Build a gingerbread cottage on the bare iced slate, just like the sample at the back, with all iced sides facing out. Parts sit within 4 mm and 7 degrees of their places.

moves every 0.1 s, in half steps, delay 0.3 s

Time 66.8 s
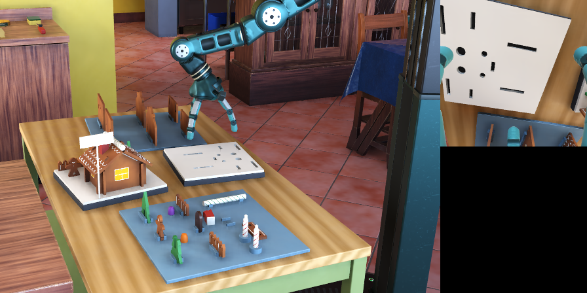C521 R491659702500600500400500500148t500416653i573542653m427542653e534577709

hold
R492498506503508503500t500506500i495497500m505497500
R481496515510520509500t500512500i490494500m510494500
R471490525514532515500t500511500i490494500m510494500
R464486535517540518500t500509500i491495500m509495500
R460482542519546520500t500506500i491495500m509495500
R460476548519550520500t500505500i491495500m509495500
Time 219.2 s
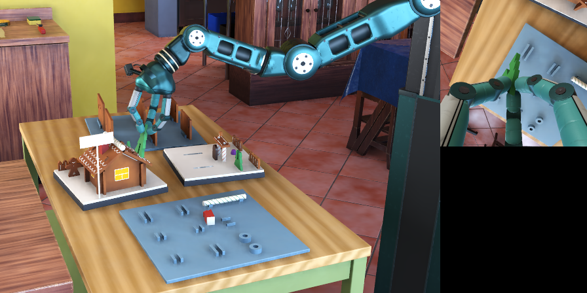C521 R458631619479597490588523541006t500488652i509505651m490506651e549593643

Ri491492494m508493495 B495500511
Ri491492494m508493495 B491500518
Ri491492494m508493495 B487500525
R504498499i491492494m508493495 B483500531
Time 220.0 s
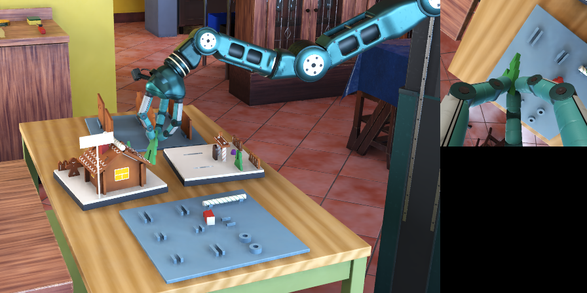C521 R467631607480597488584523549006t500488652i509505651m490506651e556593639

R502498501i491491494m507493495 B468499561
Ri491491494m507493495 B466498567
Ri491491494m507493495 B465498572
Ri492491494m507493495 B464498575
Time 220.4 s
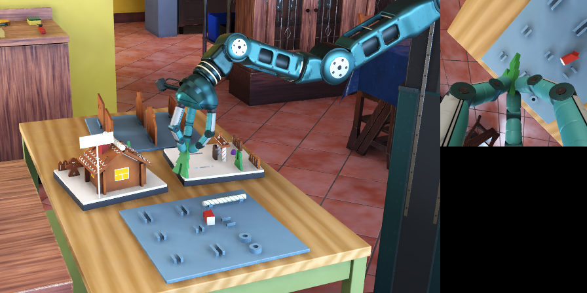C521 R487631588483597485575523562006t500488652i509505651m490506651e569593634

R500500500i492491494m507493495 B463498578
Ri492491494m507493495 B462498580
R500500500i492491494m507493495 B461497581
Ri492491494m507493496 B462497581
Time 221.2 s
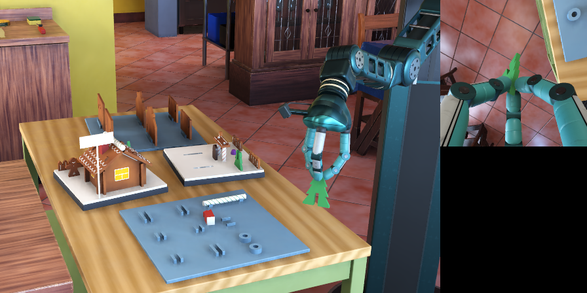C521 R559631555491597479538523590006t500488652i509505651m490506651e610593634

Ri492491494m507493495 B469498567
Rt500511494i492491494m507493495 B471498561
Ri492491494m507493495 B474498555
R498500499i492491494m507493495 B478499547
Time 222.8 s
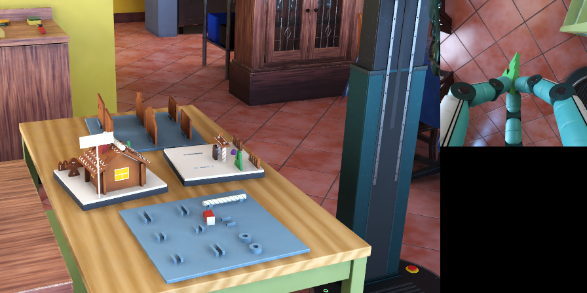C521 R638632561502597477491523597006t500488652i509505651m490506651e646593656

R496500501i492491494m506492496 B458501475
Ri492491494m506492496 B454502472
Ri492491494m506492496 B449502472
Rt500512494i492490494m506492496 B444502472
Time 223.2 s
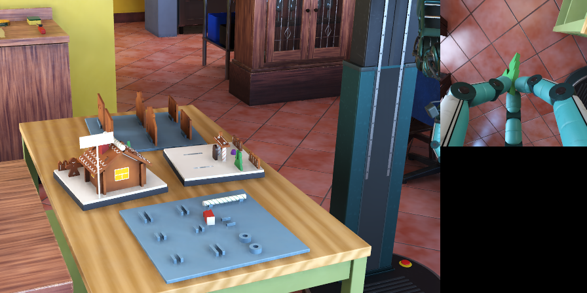C521 R627631574502597477494523597006t500488652i509505651m490506651e639593668

Ri492490494m506492496 B440503471
Ri492490494m506492496 B436503470
Rt500511494i492490494m506492496 B434503471
Ri492490494m506492496 B432503470
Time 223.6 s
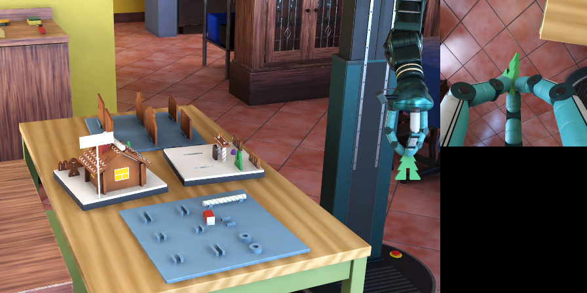C521 R605631596500597477501523597006t500488652i509505651m490506651e624593689

Ri492490494m506492496 B430503470
Rt500512494i492490494m506492496 B428503471
Ri492490494m506492496 B427503471
Ri492490494m506492496 B427503471
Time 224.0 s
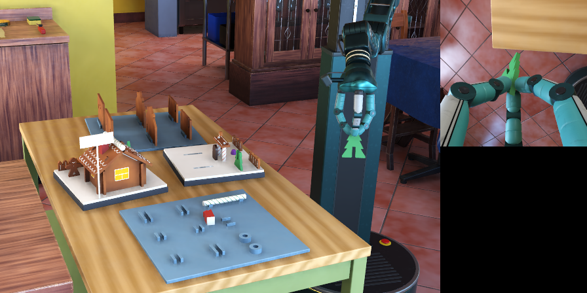C521 R581631628498597477510523597006t500488652i509505651m490506651e608593719

Rt500511494i492490494m506492495 B428503472
Ri493490494m506492495 B430503473
R502500499i493490494m506492496 B431503474
Ri493490494m506492496 B433502475
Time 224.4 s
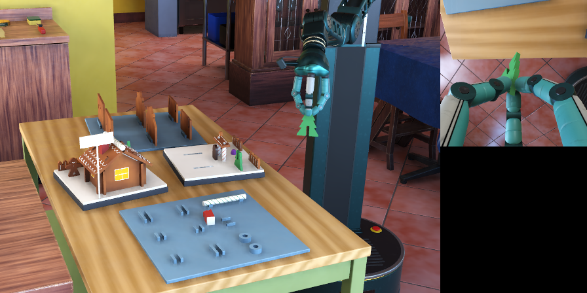C521 R558631665496597477519523595006t500488652i509505651m490506651e593593753

Ri493490494m506492496 B436502477
Rt500512494i493490494m506492496 B439502476
Ri493490494m506492496 B443502477
Ri493490494m506492496 B448502480
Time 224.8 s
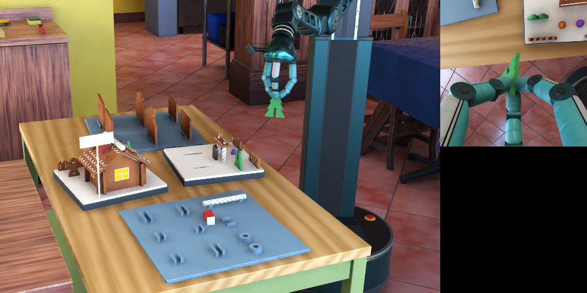C521 R540631702494597478527523593006t500488652i509505651m490506651e583593786

Ri493490494m506492496 B452502482
R503500497i493490494m506492496 B457501485
R503500497i493490494m506492495 B463501487
Ri493490494m506492495 B468501488
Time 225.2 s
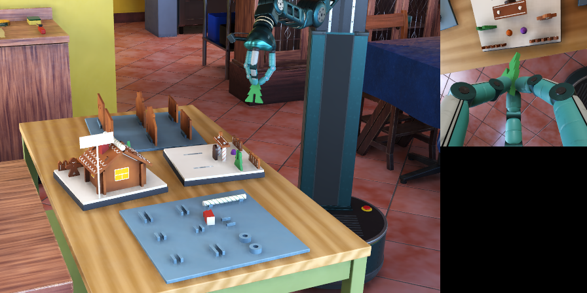C521 R528631735492597478534523591006t500488652i509505651m490506651e577593815

Ri493490494m506492495 B474501491
Rt500511494i493490494m505492496 B480501495
Ri493490494m505492496 B487501497
Ri493490494m505492496 B493501498
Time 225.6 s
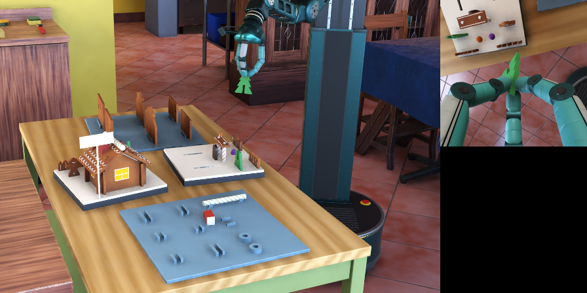C521 R521631757491597478539523589006t500488652i509505651m490506651e574593834

Ri493490494m505492496 B500501497
Ri493490494m505492496 B506501490
Ri493490494m505492496 B512500479
R496502499i493490494m505492496 B518500468
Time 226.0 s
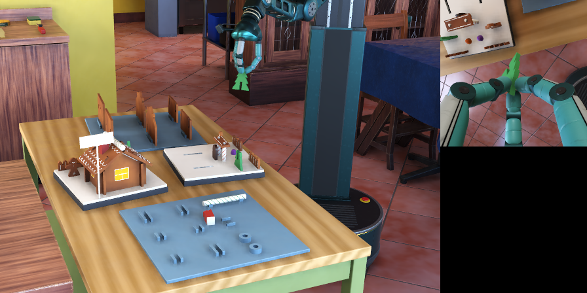C521 R520631764491597478540523589006t500488652i509505651m490506651e573593841

Ri493490494m505492496 B525500459
Ri493490494m505492496 B530499450
Ri493490494m505492496 B535498441
R498502499i493490494m505492496 B540497435
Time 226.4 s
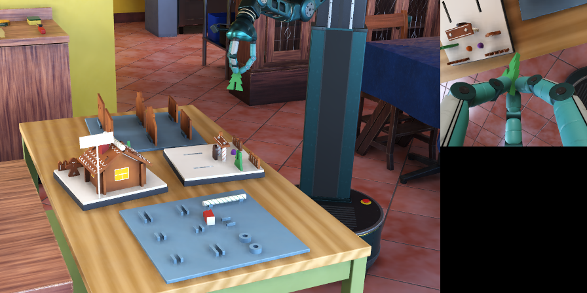C521 R513631764490597479543523587006t500488652i509505651m490506651e570593839

R498502501i493490494m505492496 B544497430
Ri493490494m505492496 B548496425
Ri493490494m505492496 B551496421
Ri493490494m505492496 B553495419
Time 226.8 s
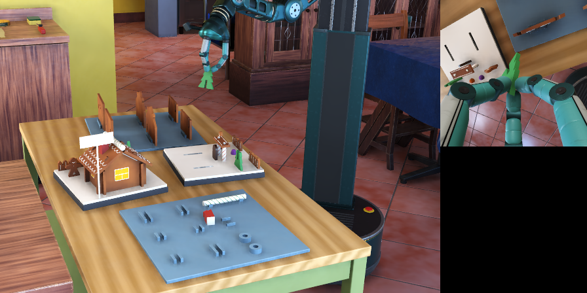C521 R488631767487597481556523580006t500488652i509505651m490506651e556593833

Ri493490494m505492496 B555495417
R497500503i493490494m505492496 B556495417
Ri493490494m505492496 B556494418
R498500501500502500500i493490494m505492496 B555494419
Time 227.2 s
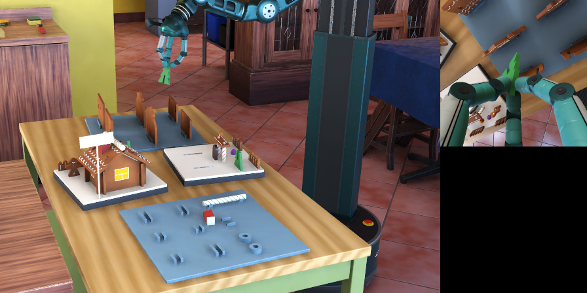C521 R453631781483597484573523565006t500488652i509505651m490506651e534593829

Ri493490494m505492496 B554495424
Ri493490494m504492496 B552495428
Ri494490494m504492496 B549495431
Rt500512494i494490494m505492496 B545496437
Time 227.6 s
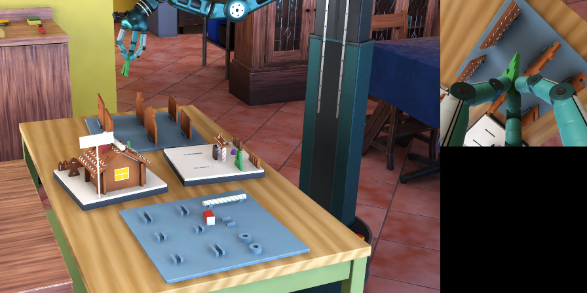C521 R419631805480597489587523544006t500488652i509505651m490506651e509593831

R502498501i494490494m505492496 B541496445
Ri493490495m505492497 B537497450
Rt500511494i493490495m505492497 B532497457
R502500499i493490495m505492496 B526498465
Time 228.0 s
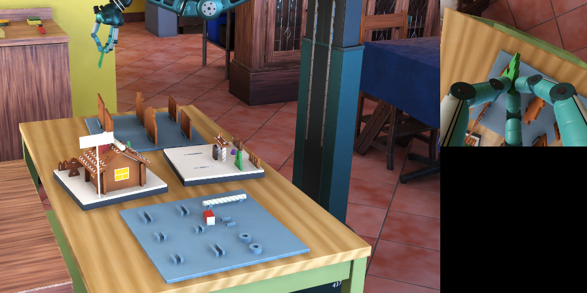C521 R394631831478597494594523524006t500488652i510506651m490506651e488593837

Rt500512494i493490495m505492496 B520498474
R502498499i494490495m505492496 B514498482
R502496499i494490494m504492496 B508498490
R503496497500498500500i494490494m504492496
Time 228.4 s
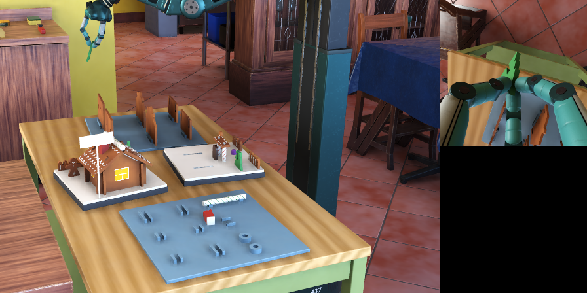C521 R381631851477597497597523510006t500488652i510505651m490506651e475593843

Ri494490494m504492496
Rt500511494i494490495m505492496
Ri494490495m505492496
Ri494490495m505492496
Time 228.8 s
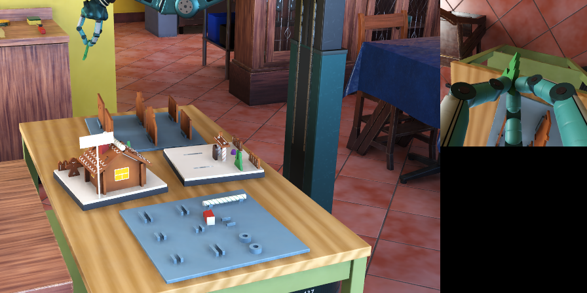C521 R378631854477597498597523507006t500488652i510506651m490506651e471593844

Ri494490495m504492497
Ri494490495m504492496
Ri494490495m505492496
Rt500512494i494490495m505492496
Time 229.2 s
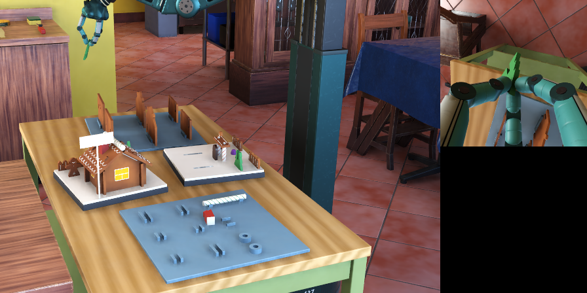C521 R378631855477597498597523507007t500488652i510506651m490506651e472592844

Ri494490495m504492497
R507502492t500511494i494490495m504492496 B500500500
R523504474500496500500i494490495m504492496
R542506452502492499500i494490495m505491496
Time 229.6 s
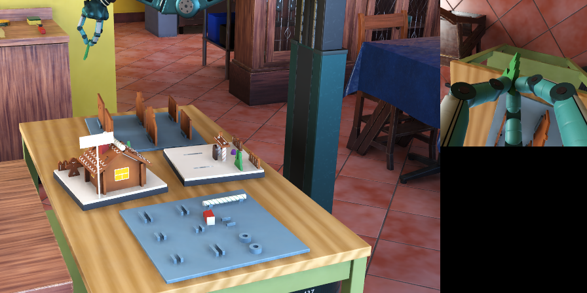C521 R378631855477597498597523507006t500488652i510506651m490506651e472593844

R558508434502486499500i494490495m504492497
R567512424502480499500i494490495m504492497
R570514421503476497500i494490495m505491496
R568512421503474497500t500512494i494490495m505491496
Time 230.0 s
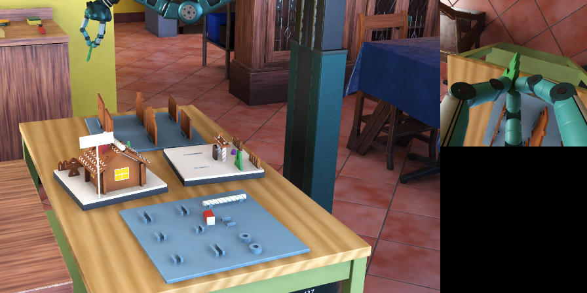C521 R383632850478597498597523510007t500488652i510506651m490506651e475599841

R568512421503474497500i494490495m505491496
R570514421503472497500t500511494i494490495m505491496
R571514419503470497500i494490495m505491496
R571512419506470495500i494490495m504491496
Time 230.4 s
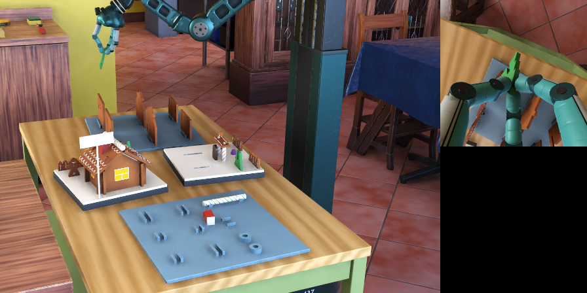C521 R398634833478598497594522527007t500488652i510506651m490506651e485613834

R571512419506470495500i494490495m504491496
R569512419503470497500i494490495m504491496
R569512419503470497500i494490495m504491496
R570512421503470497500i494490495m504491496
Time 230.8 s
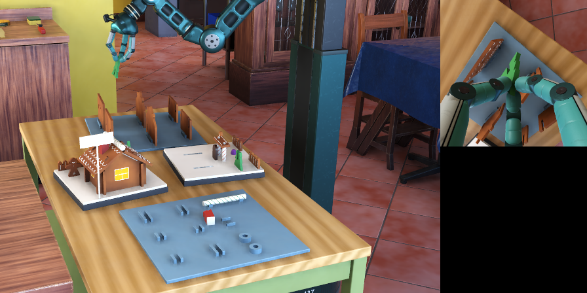C521 R413637815481598496586519547007t500488652i510506651m490506651e494621827

R570512421503470497500i494490495m504491496
R570512421506470495500i494490495m504491496
R568512421506470495500i494490495m504491496
R568514421503470497500i494490495m504491496
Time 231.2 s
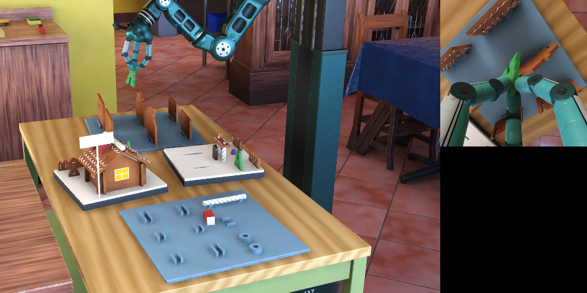C521 R429640797483598495574516566006t500488652i510506651m490506651e503626821

R570512421503470497500i494490495m504491496
R570512421505468497500i494490495m504491496
R568512421505468497500i494490495m504491496
R570512421503470497500i494490495m504491496
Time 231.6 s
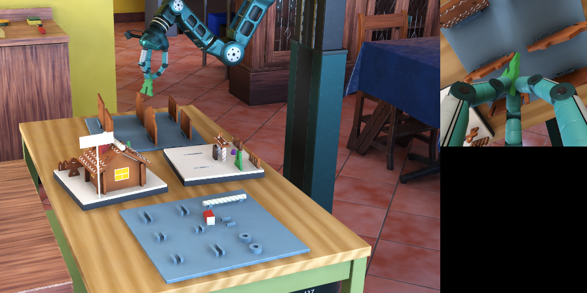C521 R444643780486599496557511581006t500488652i510506651m490506651e510629815

R570512421503470497500i494490495m504491496
R570512421503470497500i494490495m504491496
R568512421503470497500i494490495m504491496
R568512421503470497500i494490495m504491496
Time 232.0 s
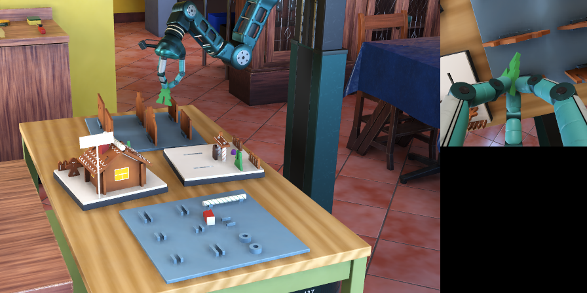C521 R460645762489599497536507593006t500488652i510506651m490506651e516630809

R570512421503472497500i494490495m504491496
R570512421503472497500i494490495m504491496
R568510421503472497500i494490495m504491496
R568512421503472497500i494490495m504491496
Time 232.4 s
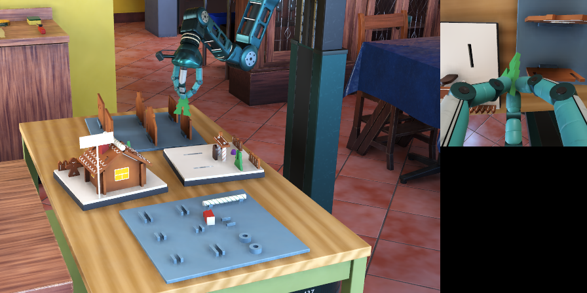C521 R475648745491600498514503599006t500488652i510506651m490506651e520629802

R570512421502472499500i494490495m504491496
R570512421502472499500i494490495m504491496
R570510421503474497500i494490495m504491496
R568510423503476497500i494490495m504491496
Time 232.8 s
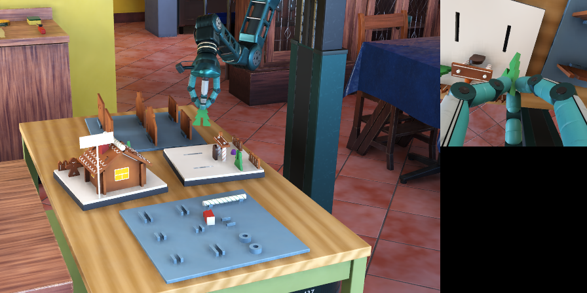C521 R490651727494600500493500600006t500488652i510506651m490506651e523627793

R565510424501480498500i494490495m504491496
R559510432501484498500i494490495m504491496
R544506451500490500500i494490495m504491496
R528504471498496499500i494490495m504491496
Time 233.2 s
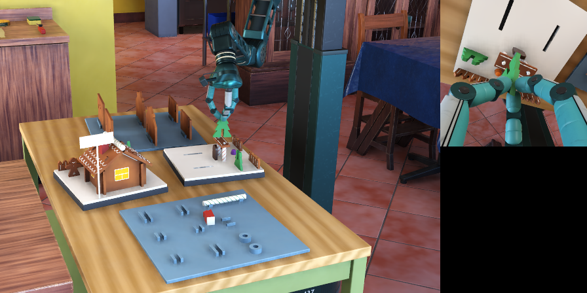C521 R506653709495600502473496596006t500488652i510506651m490506651e527621781

R512502487i494490495m504491496
Ri494490495m504491496
Ri494490495m504491496
Ri494490495m504491496
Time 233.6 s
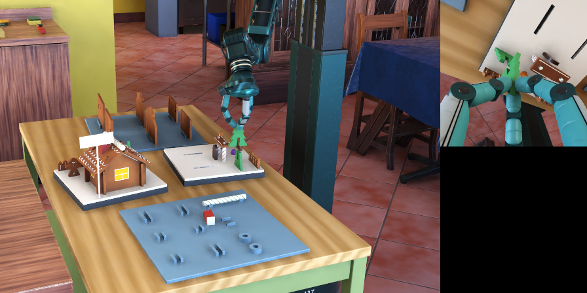C521 R516655698495600503465496594006t500488652i510506651m490506651e530616774

Ri494490495m504491496
Ri494491495m503492497
R500514500t500510495i495492496m502493497
R501530498502498501500t500509496i496493497m502494498
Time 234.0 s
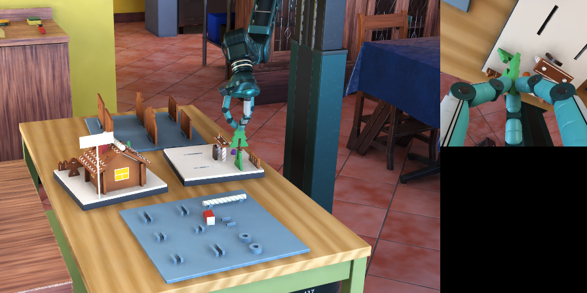C521 R516655697495600502465496594006t500488652i510506651m490506651e530616774

R501538498504498499500t500508496i497494497m502494498
R501538498i497494498m501495499
R498530499t500507496i497494498m501495499
R499520502500500500500i497495498m501495499
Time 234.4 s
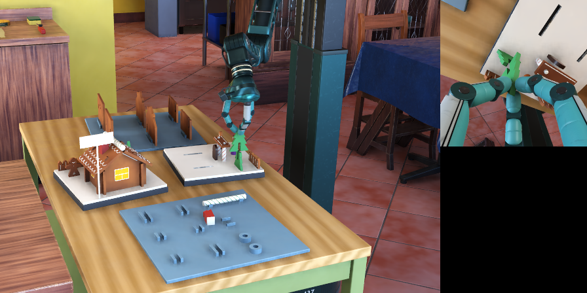C521 R516660697495600503464495593007t500488652i510506651m490506651e530616774

R499514502i497495497m501495498
R500512500i497495498m501495499
R500514500i497495498m501495499
R500516500t500507497i497495498m501495499
